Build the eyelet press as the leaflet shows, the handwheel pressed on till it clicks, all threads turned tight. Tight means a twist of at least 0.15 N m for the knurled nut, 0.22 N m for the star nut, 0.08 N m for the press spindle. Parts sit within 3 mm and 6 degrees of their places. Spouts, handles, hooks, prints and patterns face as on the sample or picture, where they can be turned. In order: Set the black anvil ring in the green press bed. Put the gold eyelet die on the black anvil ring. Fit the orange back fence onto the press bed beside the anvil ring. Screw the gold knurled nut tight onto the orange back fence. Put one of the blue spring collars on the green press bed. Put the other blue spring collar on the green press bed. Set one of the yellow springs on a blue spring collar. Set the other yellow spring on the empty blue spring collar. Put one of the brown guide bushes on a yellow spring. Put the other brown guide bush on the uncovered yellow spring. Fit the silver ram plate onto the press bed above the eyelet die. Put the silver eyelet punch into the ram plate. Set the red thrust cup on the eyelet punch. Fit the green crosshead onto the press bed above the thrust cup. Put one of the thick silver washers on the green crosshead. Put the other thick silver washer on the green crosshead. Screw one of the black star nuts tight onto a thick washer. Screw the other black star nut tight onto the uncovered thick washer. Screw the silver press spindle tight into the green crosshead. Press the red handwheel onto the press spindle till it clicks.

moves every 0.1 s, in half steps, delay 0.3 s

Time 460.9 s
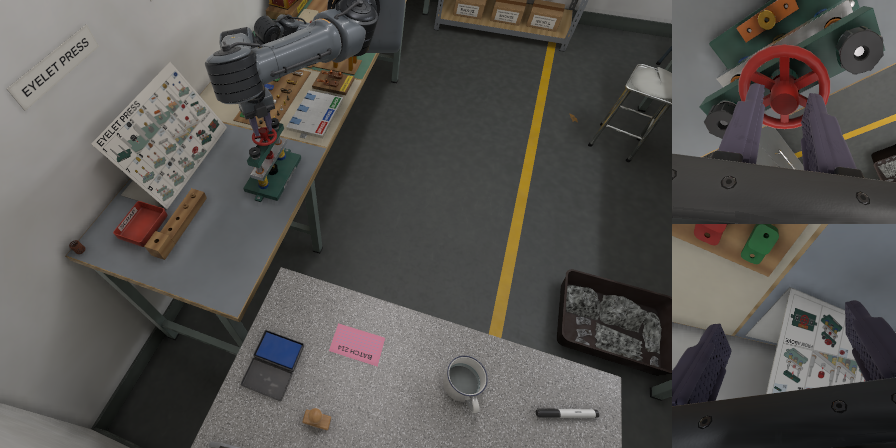C556 R408742572455588484538503407094e508726616 L431724498500600500588500548033e443628431

L481446450e553468469
L481466450
L486482460
L490492472
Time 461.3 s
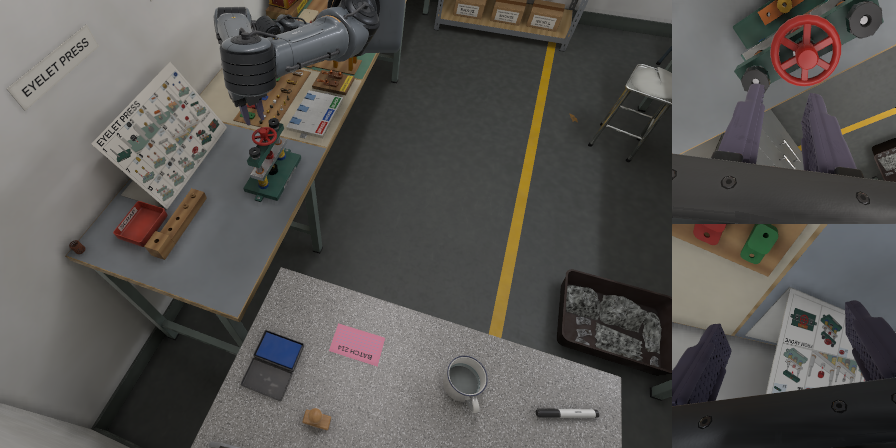C556 R408742572455588484538503407094e509726616 L427709489500600500588500548033e454619424

L493498484
hold
hold
hold
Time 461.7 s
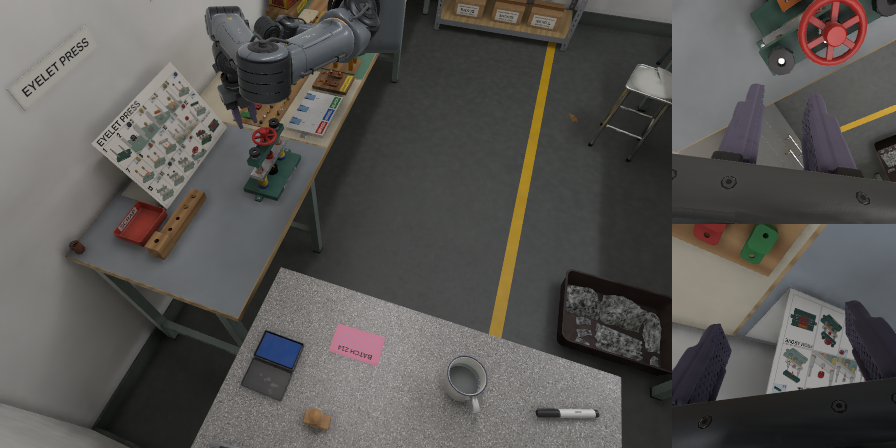C556 R408742572455588484538503407094e508726616 L425706482500600500588500548033e459620420

hold
hold
hold
hold
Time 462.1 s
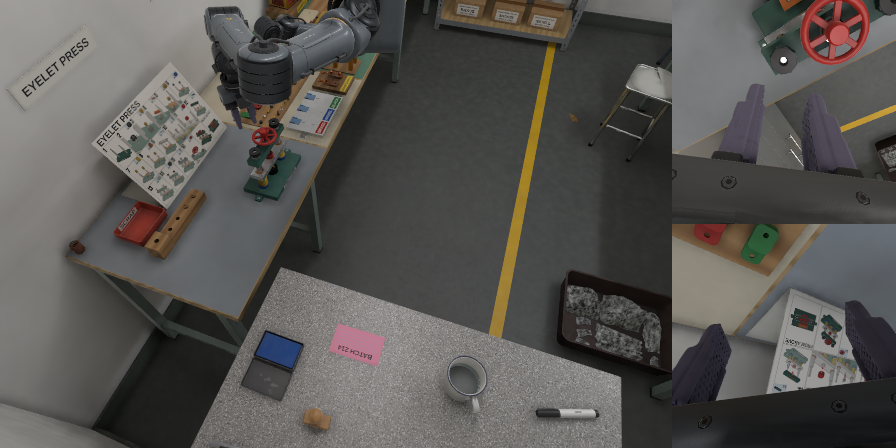C556 R408742572455588484538503407094e508726616 L425706482500600500588500548033e459620420

hold
hold
hold
hold
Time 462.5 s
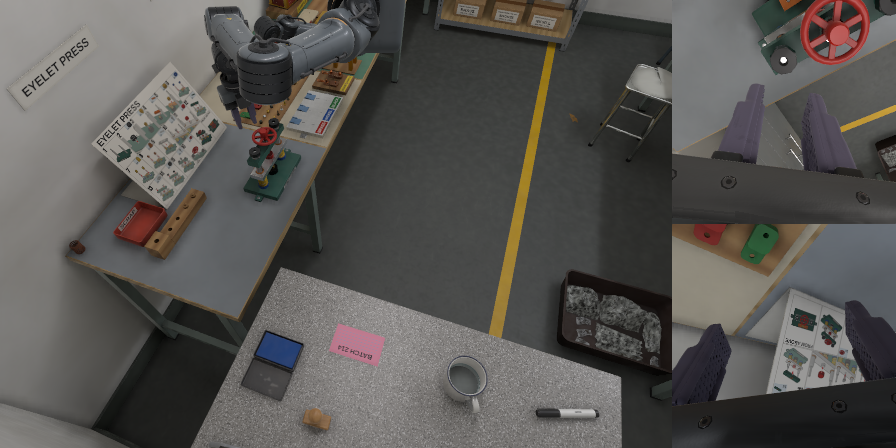C556 R408742572455588484538503407094e508726616 L425706482500600500588500548033e459620420

done
